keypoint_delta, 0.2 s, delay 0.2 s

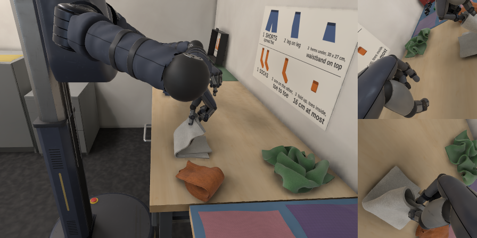R 70 378 730, -41 86 -29, 89 45 7, 0, tips 16 36 125, 17 51 125, 6 45 62, -10 43 56, -22 42 51. L 152 351 973, 14 97 -22, -52 26 81, 22, tips 15 -21 124, 15 -73 125, 6 -43 74, -10 -41 65, -22 -39 59. Base. Camera 624, 2 45 89, 100 -4 0

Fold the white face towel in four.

R541541507466475498470486498t503531485i506470484m500500500r500499500l500500500 L500500500503499496498501504t500501500i500500500m500500500r500500500l500500499 B500500500
